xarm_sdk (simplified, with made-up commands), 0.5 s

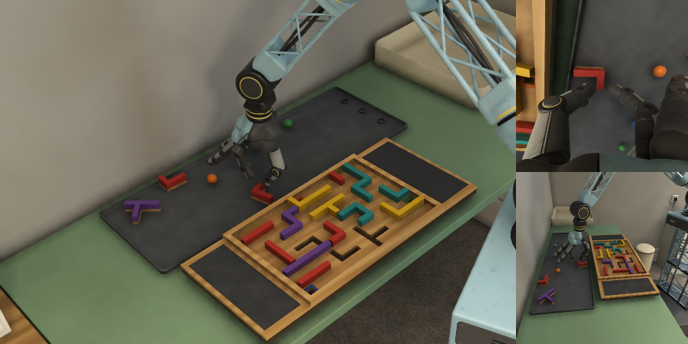R 767 -195 61, 9 0 -100, 99 -11 9, 20, tips 0 -23 176, 30 119 162, 0 21 178, -30 125 157. Base. Camera -21 1083 1231, 42 -67 -61, -88 -48 -7
arm.set_servo_cartesian([767.4, -194.7, 60.7, 175.1, -0.3, 83.8])
arm.set_gripper_position(113)
arm.move_thumb(0.0, -22.9, 176.1)
arm.move_index(30.3, 118.7, 162.2)
arm.move_middle(0.0, 20.7, 178.2)
arm.move_ring(-30.3, 124.6, 157.1)
base.move(0.0, 0.0, 0.0)

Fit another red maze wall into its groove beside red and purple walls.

arm.set_servo_cartesian([766.2, -194.6, 44.4, 175.1, -0.3, 83.3])
arm.set_gripper_position(109)
arm.move_thumb(0.0, -22.0, 176.1)
arm.move_index(30.3, 124.4, 156.4)
arm.move_middle(0.0, 20.3, 178.1)
arm.move_ring(-30.3, 124.2, 157.5)
base.move(0.1, 0.0, 0.0)
